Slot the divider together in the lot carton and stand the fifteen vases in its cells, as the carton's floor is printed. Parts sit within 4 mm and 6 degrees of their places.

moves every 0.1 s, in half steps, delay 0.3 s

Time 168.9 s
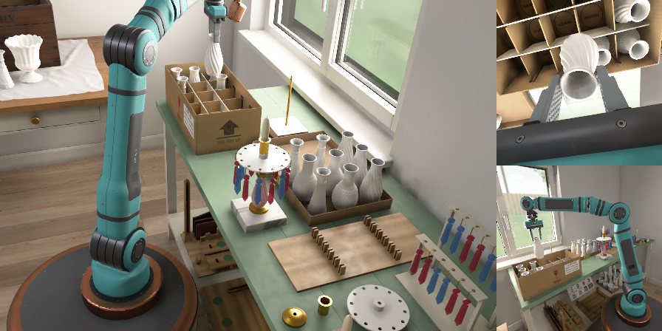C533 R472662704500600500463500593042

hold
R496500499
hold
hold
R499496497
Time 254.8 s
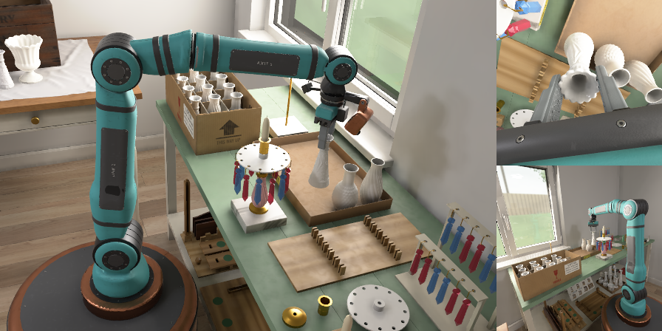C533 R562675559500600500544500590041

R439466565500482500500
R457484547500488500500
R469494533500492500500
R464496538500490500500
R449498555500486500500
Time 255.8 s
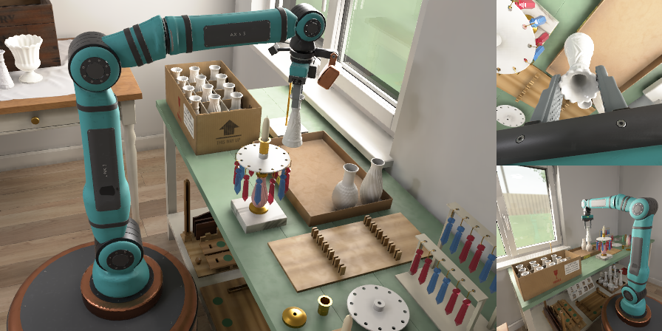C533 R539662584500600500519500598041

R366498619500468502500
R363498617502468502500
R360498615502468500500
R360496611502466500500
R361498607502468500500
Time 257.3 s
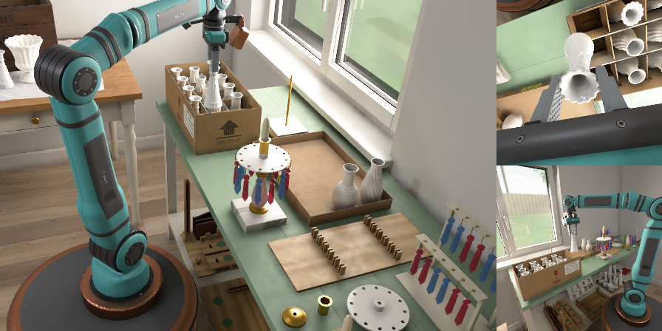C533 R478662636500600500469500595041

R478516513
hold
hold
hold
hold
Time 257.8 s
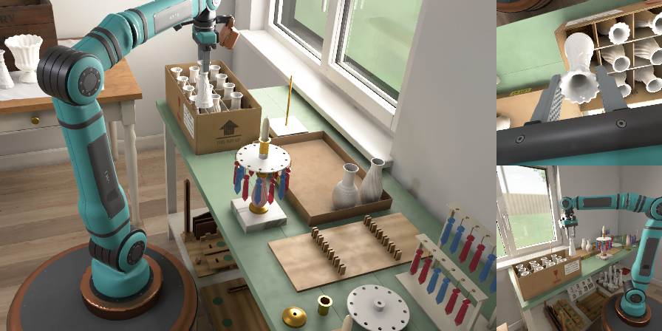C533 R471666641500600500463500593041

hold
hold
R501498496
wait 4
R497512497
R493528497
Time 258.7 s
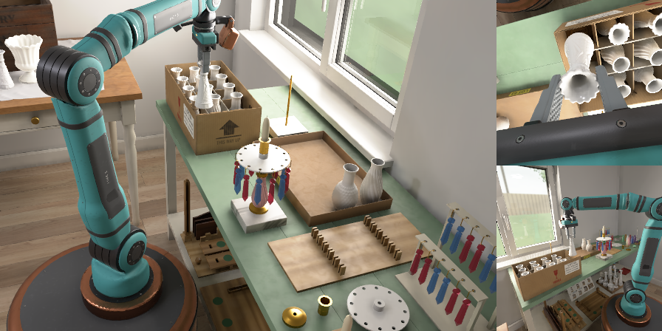C533 R471666641500600500463500593041

R489542496
R487550495
R488554493
R490556494
R493558495
R497560497
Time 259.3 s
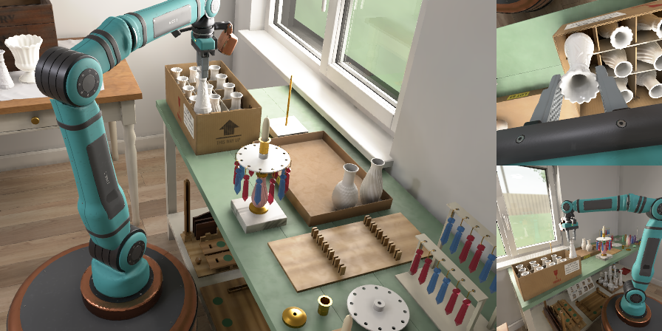C533 R470673641500600500463500593041

R501574498
R503586499
R502600501
R502604501
R501594498
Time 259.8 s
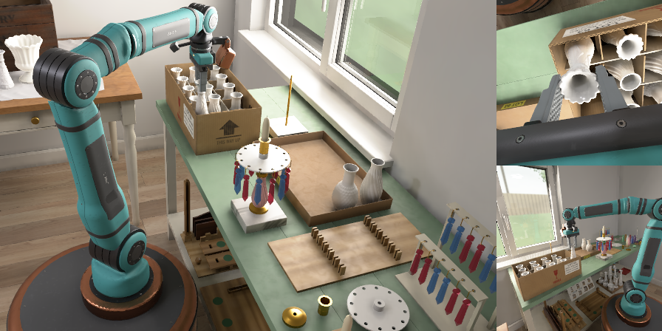C533 R469686640500600500463500593041

R501576498
R499554497
R499534497
R499518497
hold
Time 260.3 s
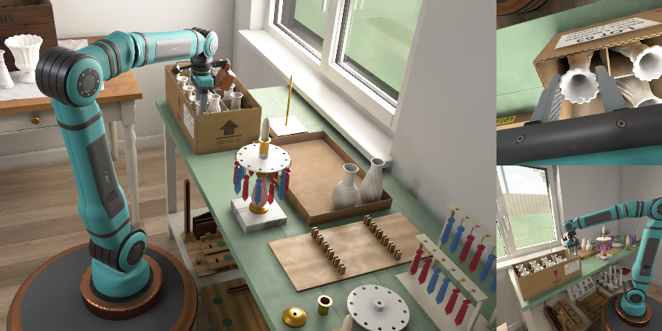C533 R470704640500600500463500593041

hold
hold
R498498499
hold
hold
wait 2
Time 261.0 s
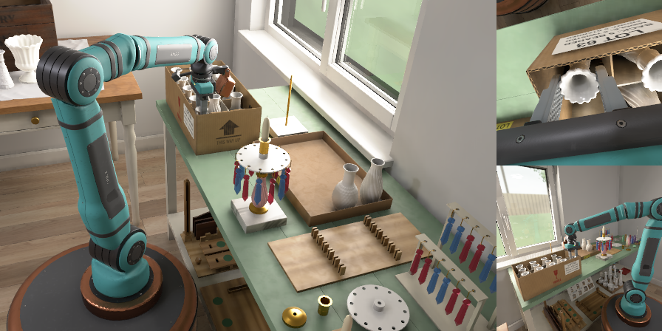C533 R470708640500600500463500593041

hold
hold
hold
R499498497500500500514
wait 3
R498494499
R498480499
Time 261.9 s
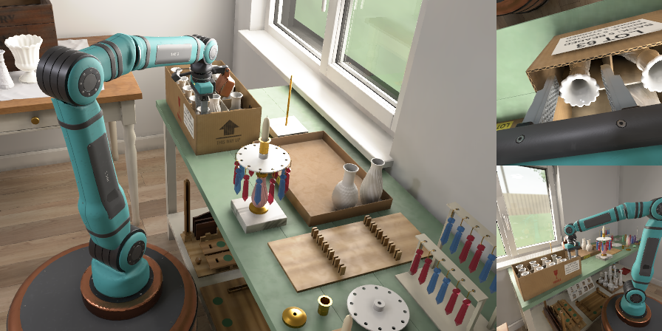C533 R470708640500600500463500593055

R503460497
R521428485
R548410467
R583416443
R613438422
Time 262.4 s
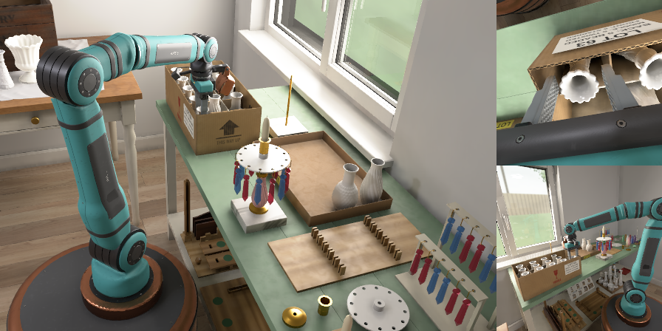C533 R470704640500600500463500593055

R633464409
R643482402
R646492399
R648498400498500499514
R648498400
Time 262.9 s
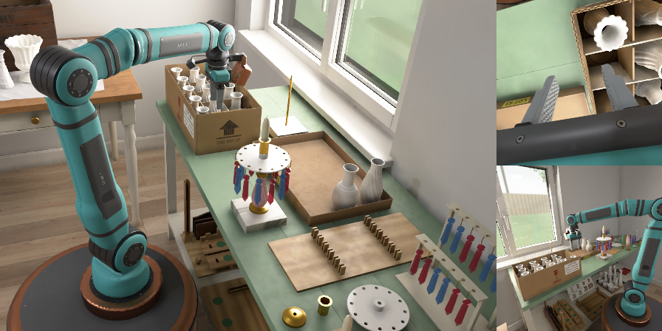C533 R489691628500600500463500593055

R648498400
R649500398
R648500398
R648500398
R650500398
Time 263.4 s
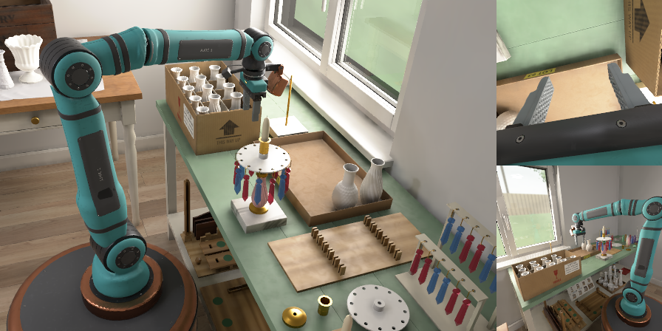C533 R517691609499600500463499593069

R650500400
R650500400
R648500400
R648500400
R645500401
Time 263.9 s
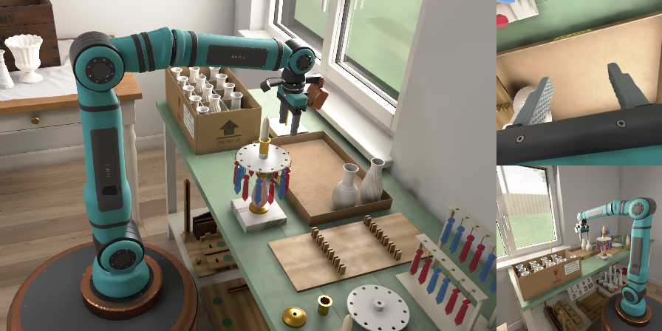C533 R546691590499600500463500593069

R641502406
R624508416
R603516431
R569522452
R539524472
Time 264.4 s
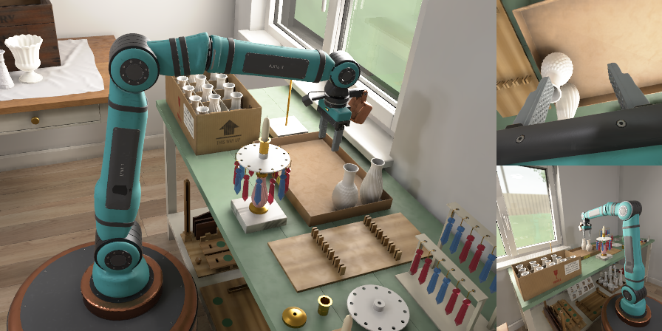C533 R575691571500600500463500593069

R518518488
hold
hold
hold
hold
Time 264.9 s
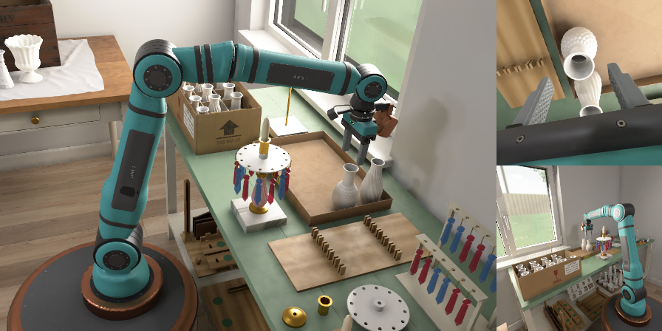C533 R587695563500600500463500593069

hold
hold
hold
R495496502
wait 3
R497500501
R497512501
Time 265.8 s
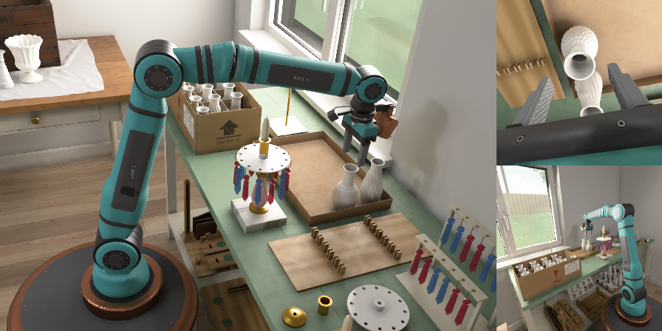C533 R587695563500600500463500593069

R497526501
R499546502
R497558501
R497556501
R498542499
R498524499
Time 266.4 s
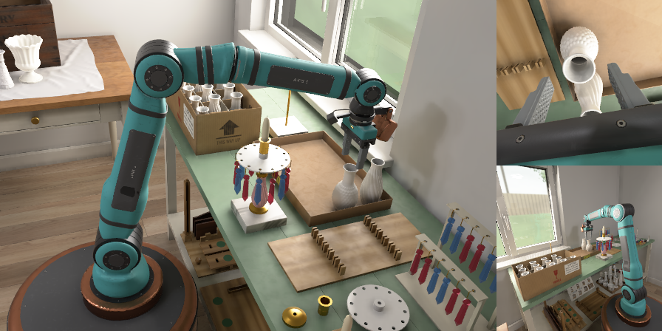C533 R587700563500600500463500593069

hold
R497502501
hold
R497498501502500501460
R497498501502500501460
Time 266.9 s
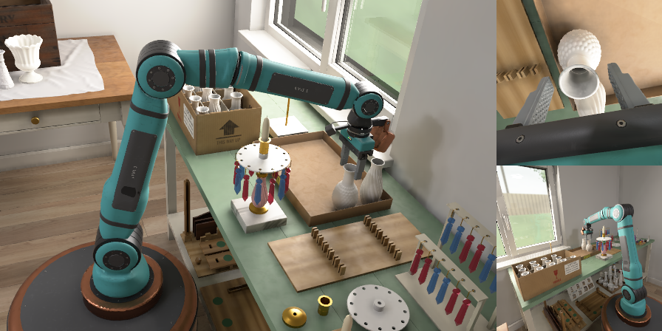C533 R587707563500600500463500593069

R497498501500500500460
R497498501500500500460
R497498501500500500490
R498498499500500500490
R498498499500500500490
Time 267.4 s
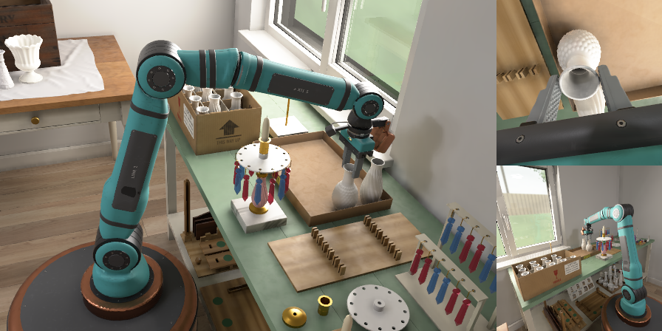C533 R587708563500600500463500593047

hold
R497498501
hold
hold
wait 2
R497480501
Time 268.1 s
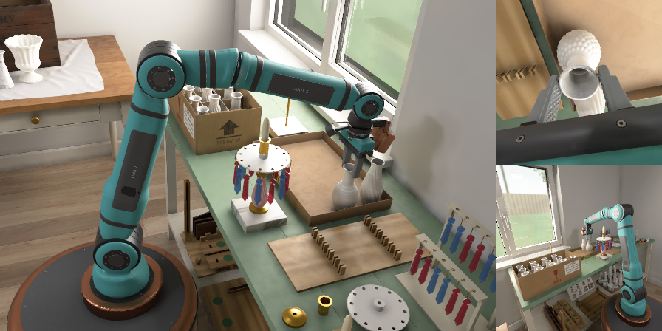C533 R587708563500600500463500593047

R497460501
R496424500
R492392503
R483362515
R472344532
R452344556
R433358577
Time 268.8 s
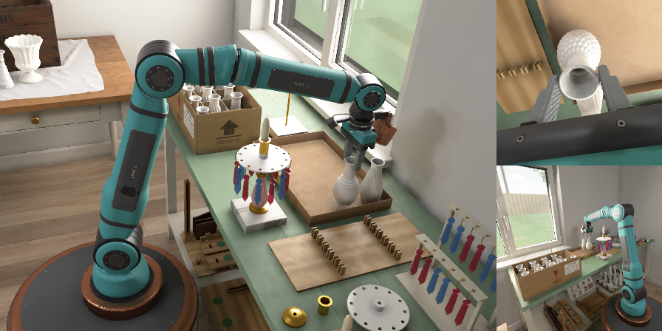C533 R587697564499600500463500593047

R414384597
R402408611
R391432622
R386452629
R382470634
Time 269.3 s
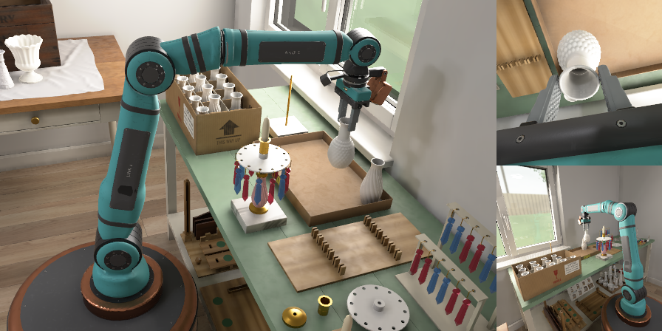C533 R576670576500600500463500593047

R379484635
R379492635
R379496635
R379498635
R381498636
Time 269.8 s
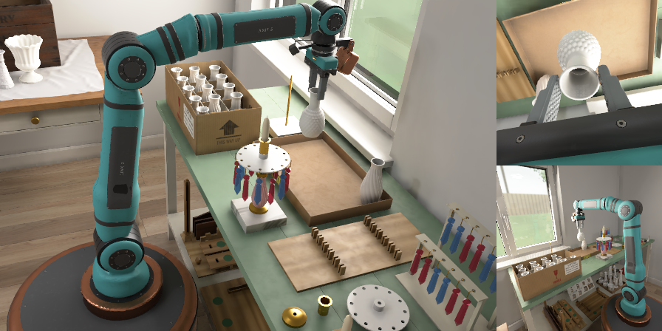C533 R554662602500600500463500593047

R379498635
R381498636
R382498634
R386500629
R397504616
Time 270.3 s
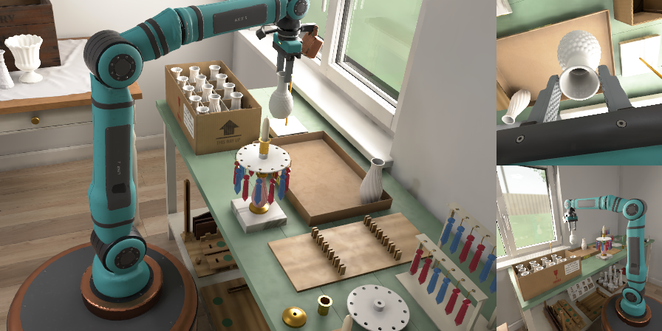C533 R531662628500600500463500593047

R413508599
R438516570
R459520544
hold
R491510507
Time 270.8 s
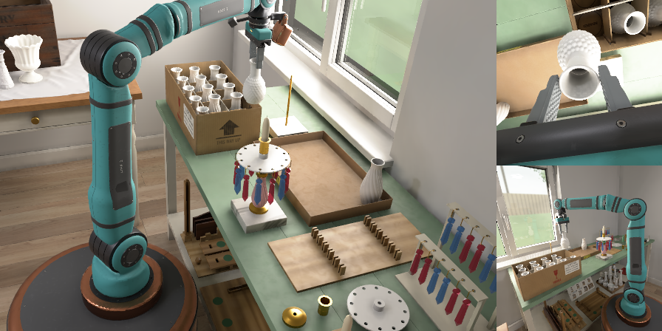C533 R511663651500600500463500593047

R497502501
hold
hold
hold
hold
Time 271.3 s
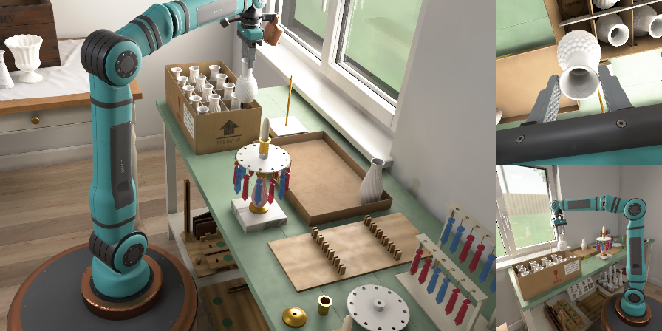C533 R507665655500600500463500593047

R500498496
hold
hold
R500496496
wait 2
R498512499
R497534501
R497564501
R498590499
